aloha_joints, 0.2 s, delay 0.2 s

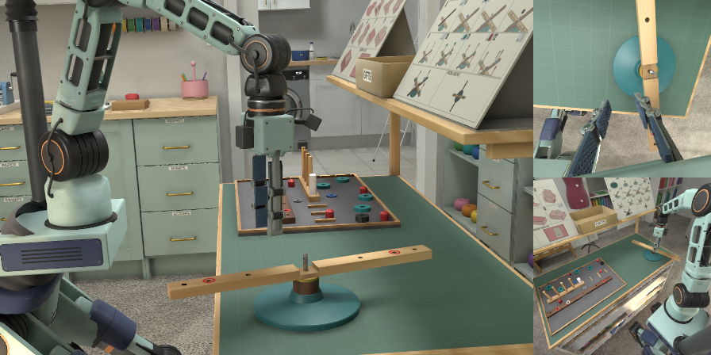R joints 40 19 6 100 -4 62 128, 409 -275 888, -3 -2 -100, 34 -94 1, 46. Torso joints 200. Base. Camera 336 -1324 1204, 7 97 -22, 100 -8 -4
[0.696, 0.328, 0.106, 1.740, -0.073, 1.091, 2.237, 0.34, 0.200, 0.000, 0.000, 0.000]

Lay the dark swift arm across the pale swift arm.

[0.600, 0.193, 0.221, 1.936, -0.125, 1.071, 2.311, 0.34, 0.201, 0.000, 0.000, 0.000]
